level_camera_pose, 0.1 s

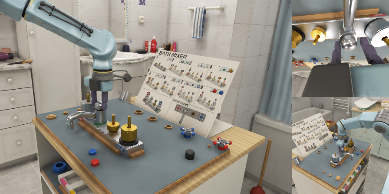R -131 262 715, 0 100 0, -75 0 66, 45. Base. Camera 1179, 1 30 95, 100 -4 0
R467566429500600500425500566045 B500500500

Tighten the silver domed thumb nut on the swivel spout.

R468565431500600500403500525045
